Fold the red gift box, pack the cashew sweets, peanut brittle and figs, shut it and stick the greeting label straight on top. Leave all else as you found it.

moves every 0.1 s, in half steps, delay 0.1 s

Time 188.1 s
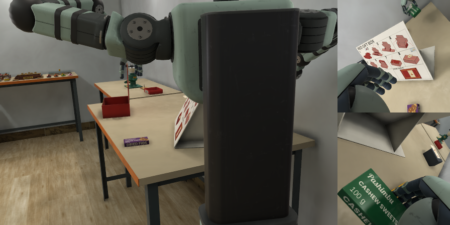C514 R607582576500600500441500581053t513509605i517577607m503572606r489573602e644497503 L464532528500600500430500429070t513502605i518420606m504420605r489419602e411482454

R472406447500484500500e529468454
R470408443499484502500
R470408440499482502500
R468410439498482499500
R466412438498484499500
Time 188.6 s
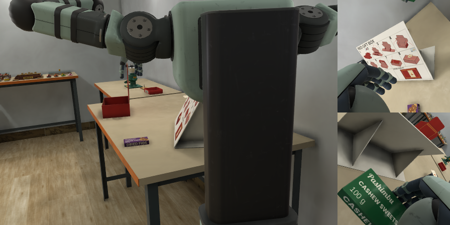C514 R599557560500600501429499570053t513509605i517577607m503572606r489573602e652488489 L464532528500600500430500428070t513502605i518420606m504420605r489419602e411482454

R468414436500484500500
R467416433499482502500
R465418432497482500500
R472434444498486499500
R484466471
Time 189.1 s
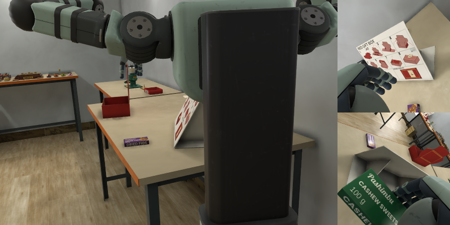C514 R590535543500600500418500558053t513509605i517577607m503572606r489573602e655484480 L464532528500600500430500428070t513502605i518420606m504420605r489419602e411482454

Rt498510499i500499500r500498500
hold
hold
hold
hold
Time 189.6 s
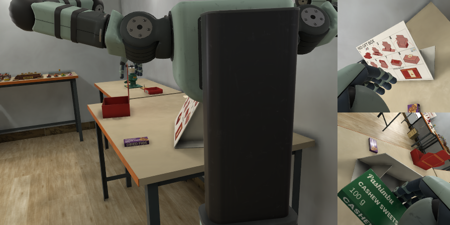C514 R589533541501600500417501556053t513508605i517576607m503572606r489572603e655483479 L464532528500600500430500428070t513502605i518420606m504420605r489419602e411481454

R499498494
hold
hold
hold
B500500498
B501500493
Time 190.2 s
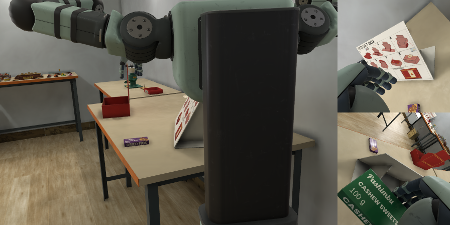C514 R589533541501600500418501557053t513508605i517576607m503572606r489572603e655483479 L464532528500600500430500429070t513502605i518420606m504420605r489419602e411481454

B501499485
B502499477
B503499468
B504498460
B504497453
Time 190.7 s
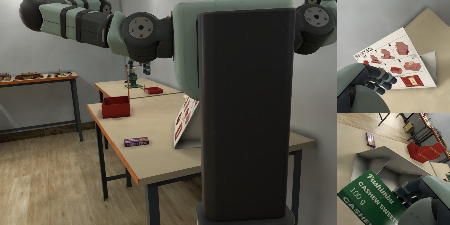C514 R598532537501600500423501563053t513508605i517576607m503572606r489572603e658483472 L473532535500600500424500435070t513502605i518420606m504420605r489419602e413481463

B505497447
B506497441
B506497435
B506496430
B506496426
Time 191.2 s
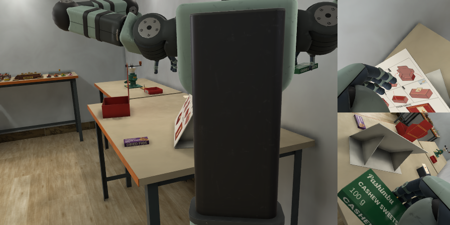C514 R621533524500600500439501579053t513508605i517576607m503572606r489572603e666483448 L499532549500600500412500453070t513502605i518420606m504420605r489419602e424481492

B507496423
B507496421
B507496419
B507496418
B508496419
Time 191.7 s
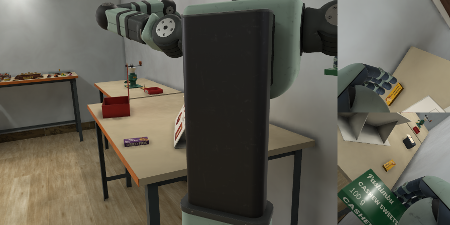C514 R649533495500600500468501595053t513508605i517576607m503572606r489572603e666483406 L542532559500600500401500485070t513502605i518420606m504420605r489419602e455481532

B508495420
B507496422
B506496424
B506496428
B506496433
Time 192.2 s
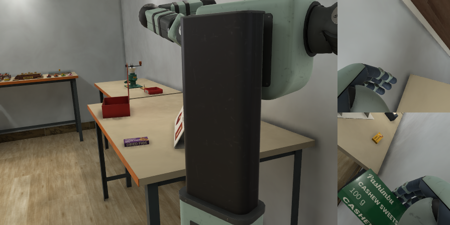C514 R664533466500600499494501600053t513508605i517576607m503572606r489572603e657483379 L578532557500600500401500512070t513502605i518420606m504420605r489419602e483481552

B506497438
B505497444
B505498450
B504498457
B503498464
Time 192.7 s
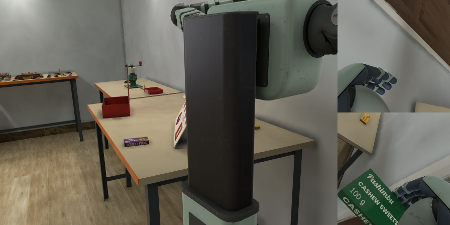C514 R670533439500600500518500598053t513508605i517576607m503572606r489572603e641483353 L607532547500600500406500534070t513502605i518420606m504420605r489419602e518481565

B502499473
B502499481
B501499489
hold
hold
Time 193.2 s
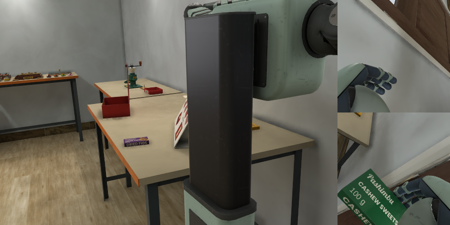C514 R671533431500600500524500597053t513508605i517576607m503572606r489572603e637483347 L615532542500600500408500540070t513502605i518420606m504420605r489419602e526481567

hold
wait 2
R498498499
hold
hold
L487524538504492501500t500503500i500496500m500496500r500497500
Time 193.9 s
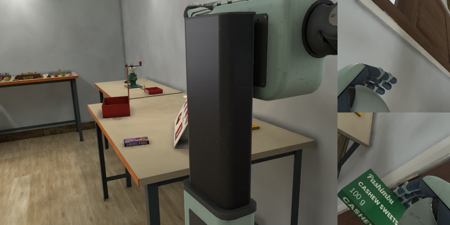C514 R671532431500600499524501597053t513508605i517576607m503572606r489572603e637483347 L615532543500600500408500540070t513502605i518420606m504420605r489419602e526481567

L477548575508482499500t500506499i500493499m500493500r500494500
L472558589508480499500t500506499m500493500r500494500
L472558589510480500500r500496500
L473560587510480500500r500498500
L474560585510480500500
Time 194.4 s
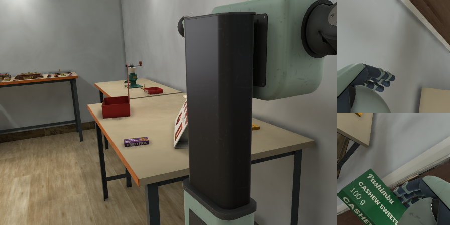C514 R670532431500600499524501597053t513508605i517576607m503572606r489572603e637483347 L609545563500600507403498525081t513509604i518413605m504412605r489413602e520492567

L474562585512478501500
L475562584512478501500
L477562582510480500500
L477564582511480498500
L476566579511480498500
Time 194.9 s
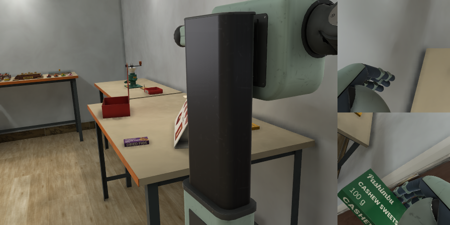C514 R671532431500600499524501597053t513508605i517576607m503572606r489572603e637483347 L603562588498599515400497505081t513509604i518413605m504412605r489412602e516501566

L476568579510480500500
L477568578510480500500
L479570576511478498500
L479574572511478498500
L480578567511478498500
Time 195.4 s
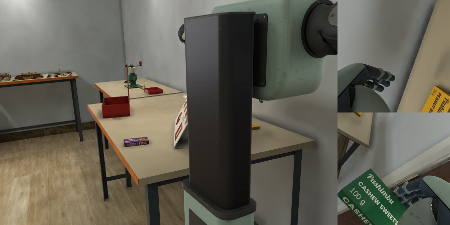C514 R671532431500600499524501597053t513508605i517576607m503572606r489572603e637483347 L597582610494597524401498485081t513509604i518413605m504412605r489412602e521499568

L482586554511480498500
L488588540508482499500
L496556519506488499500
L499518502
hold
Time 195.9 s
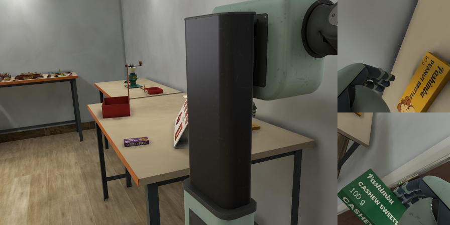C514 R671533431500600499524501597053t513508605i517576607m503572606r489572603e637483347 L594601622490595530404499470081t513509604i518413605m504412605r489412602e539502571

hold
hold
hold
R501500498 L501500498
R501500498 L501498496
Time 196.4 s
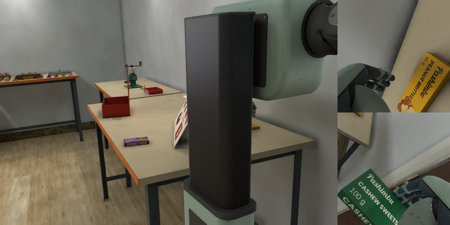C514 R671532431500600499524501597053t513508605i517576607m503572606r489572603e637483347 L594601622490595530404500470081t513509604i518413605m504412605r489412602e539502571

hold
hold
L498498499
hold
L506512499t500493501i500505501m500503500r500504500
L520538500501504498500t500492501i500506501m500505500r500505500
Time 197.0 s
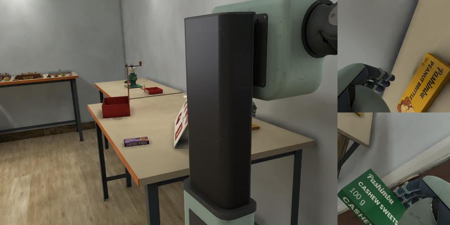C514 R671533431500600499524501597053t513508605i517576607m503572606r489572603e637483347 L594601621490595530404500470081t513509604i518413605m504412605r489412602e539502571

L523552499t500493501i500506500r500505500
L511550498500502500500t500495500i500504500m500505500r500505500
L501534498t500496500i500503500m500505500r500505500
L497514498t500496500i500504500m500505500r500505500
L497500498t500496500m500505500r500505500
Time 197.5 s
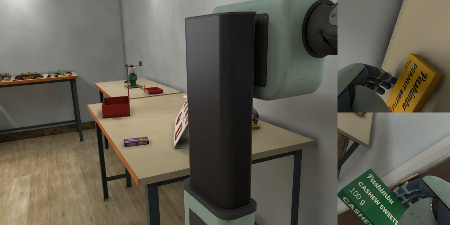C514 R671533431500600499524501597053t513508605i517576607m503572606r489572603e637483347 L598613621491595530404500473065t513499605i518421606m504420605r489420602e549511570

Lt500496500i500503500m500505500r500505500
Lt500496500i500504500m500505500r500505500
Lt500496500i500504500m500505500r500505500
Lt500496500i500504500m500505500r500505500
Lt500496500i500504500m500505500r500505500
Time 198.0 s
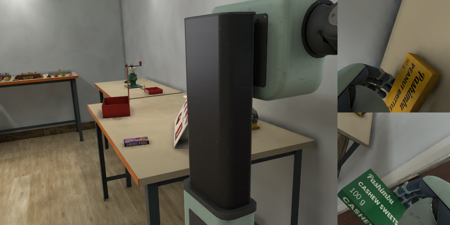C514 R671533431500600499524501597053t513508605i517576607m503572606r489572603e637483347 L598613621491595530404500472054t513494605i518427606m504427605r489427602e549511570

Lt500496500i500504500m500505500r500505500
Lt500496500i500504500m500505500r500505500
Lt500501500i500504500m499500500r500505500
Lt500497500i500501500m500501500r500503500
Lt500491499i500503499m500502499r500501500
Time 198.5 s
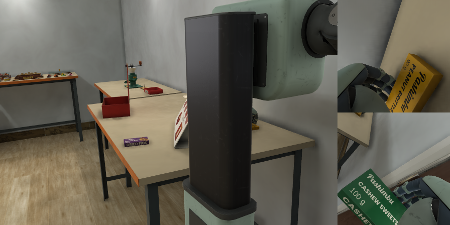C514 R671533431500600499524501597053t513508605i517576607m503572606r489572603e637483347 L598613621491595530404500472048t513492605i518432606m503431606r489435602e549511570

Lt500485498i500505499m500504499
Lr500501500
Lt500486498i500508499m500505499
Lm500506499
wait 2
L501454488496508499500e471466506
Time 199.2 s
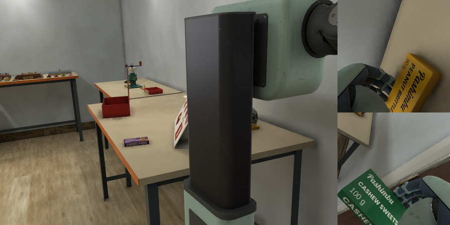C514 R671533431500600499524501597053t513508605i517576607m503572606r489572603e637483347 L598613621491595530404500472045t514490604i518432605m503432605r489434602e549511570

L504410478493516500500e443438510
L509396462490518500500
L511402448490518500500
L514408438490518500500
L514414433492520501500
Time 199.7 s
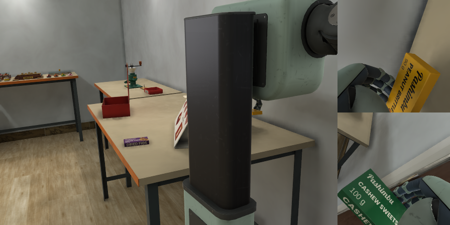C514 R671533431500600499524501597053t513508605i517576607m503572606r489572603e637483347 L601588611496597524401499488045t513490604i518432605m503432605r489435602e531496570

L515418429492520501500
L516420427492518501500
L516420425492518501500
L514422423492518501500
L513426422490518500500
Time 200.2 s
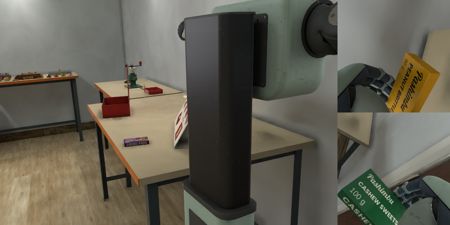C514 R671533431500600499524501597053t513508605i517576607m503572606r489572603e637483347 L605567591499599517400498506045t513490604i518432605m503432605r489435602e519497567

L514428421490518500500t499486499r500502500e498496499
L515430419492518501500e509486502
L516432417490518503500
L517434416492518501500
L517434416492516501500
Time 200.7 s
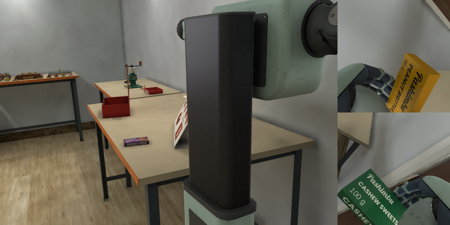C514 R671533431500600499524501597053t513508605i517576607m503572606r489572603e637483347 L610549569500600509403498523045t513490605i518432605m503432605r489436602e520493567

L515436416490516500500
L516436415490518500500e523460499
L519440414491518498500
L517446420493516500500
L510466450494510501500
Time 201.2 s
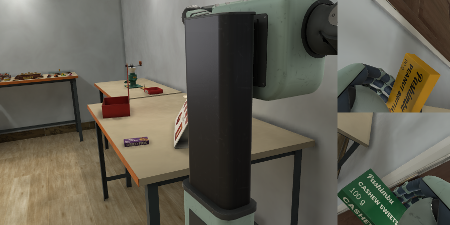C514 R671533431500600499524501597053t513508605i517576607m503572606r489572603e637483347 L614534547500600502407499537045t513490605i518432605m503432605r489436602e525484567

L501488481
hold
hold
hold
hold
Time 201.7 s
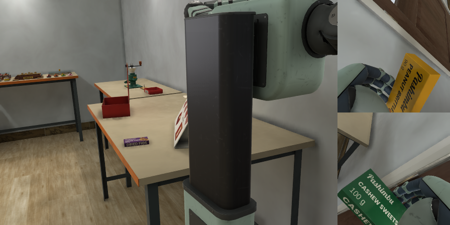C514 R671533431500600499524501597053t513508605i517576607m503572606r489572603e637483347 L615531543500600500408500540045t513490605i518432605m503432605r489436602e527479566

L497498500
hold
hold
hold
B497500500
B489500500
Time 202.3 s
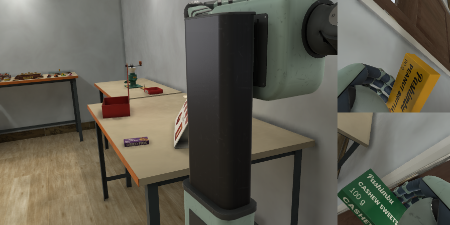C514 R671533431500600499524501597053t513508605i517576607m503572606r489572603e637483347 L615531543500600500408500540045t513490605i518432605m503432605r489436602e527480566

B478500500
B467500500
B456500500
B448500500
B442500500
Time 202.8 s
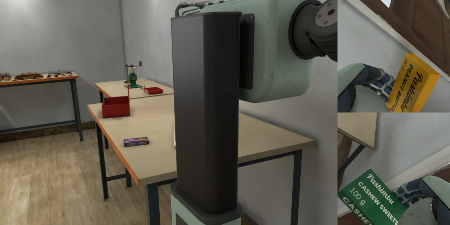C514 R659533425500600499524501597053t513508605i517576607m503572606r489572603e624484340 L603532537500600500408500540045t513490605i518432605m503432605r489436602e514480560

B438500500
B436500500
B436500500
B438500501
B442500501
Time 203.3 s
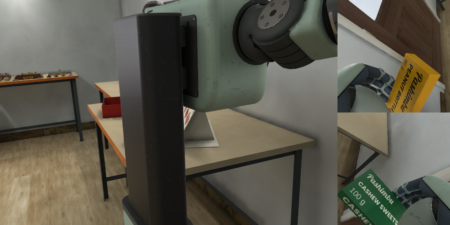C514 R628532410500600499524501597053t513508605i517576607m503572606r489572603e594483326 L572531522500600500408500540045t513490605i518432605m503432605r489436602e484480545

B448500500
Lt501486498i499507500 B457501499
B467501500
B477500500
B488499500
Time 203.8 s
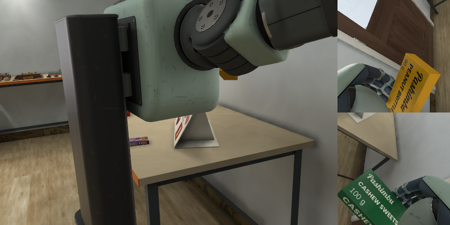C514 R603532398500600500524500597053t513508605i517576607m503572606r489572603e570483315 L547531510500600500408500540045t513489605i517432605m503432605r489436602e460479533

B495502500
B493508500
B486517500
B478525500
B470532500
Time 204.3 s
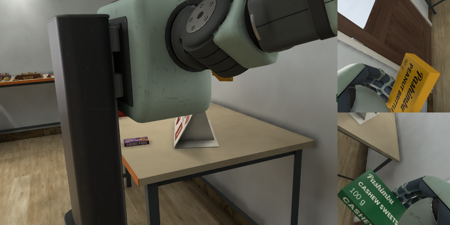C514 R598534399499600500524501597053t513508605i517576607m503572606r489572603e559483316 L542532511499600500408499540045t513489605i517432605m503432605r489436602e449480535

B464537500
B461542499
B458546499
B456548499
B456548500
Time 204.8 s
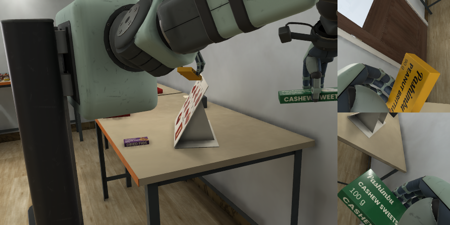C514 R567533410500600500524500597053t513508605i517576607m503572606r489572603e529483327 L511531522500600500408500540045t513489605i517432605m503432605r489436602e419480547

L494498501 B457547500
Rt500511499m501490498r499499500 B458545500
Lt499487498r501502499 B461542499
B466537499
B472530500
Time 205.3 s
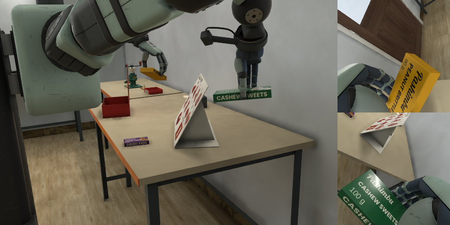C514 R535532422500600499524501597053t513509605i517576607m503572606r488572603e499483339 L479531535500600500408500540045t513489605i517432605m503432605r489436602e390480558

B478524500
B485516500
B493508500
B498503500
B500504500
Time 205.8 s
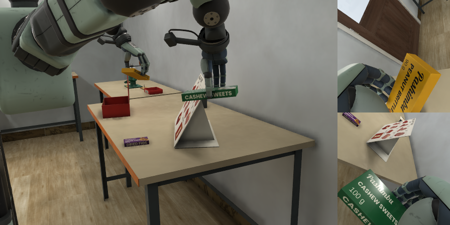C514 R523532427500600499524501597053t513509605i517576607m503572606r488572603e489483343 L467531540500600500408500540045t513490605i517432605m503432605r490436602e380479562

B500509500
Lt499486498r500501500 B501514499
B500519499
B500523500
B500527500
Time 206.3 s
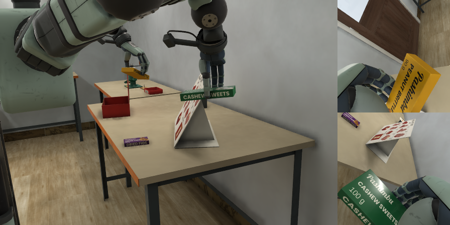C514 R521533431500600500524500597053t513509605i517576607m503572606r488572603e486483348 L466531544500600500409500540045t512490604i517432605m503432605r489436602e377480567

B500531499
Rt498511499r501498500 B500535498
B501539498
B501543499
B501546499
